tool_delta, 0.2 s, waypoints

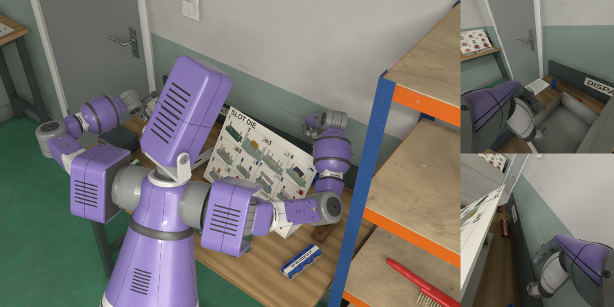R 279 1181 1384, 1 99 14, -26 -13 96, 39, tips 15 20 124, 23 74 126, 6 74 125, -10 40 66. L -302 1225 1552, 42 90 14, 46 -8 -88, 29, tips 15 -25 125, 24 -69 125, 6 -69 125, -10 -40 66. Base. Camera 1398, 0 67 74, 100 1 0

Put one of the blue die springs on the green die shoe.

R471495536500509487501t499500500i500500499m500500501r500500500 L500500500500500500499t500500500i500500500m500500500r500500499 B500500500
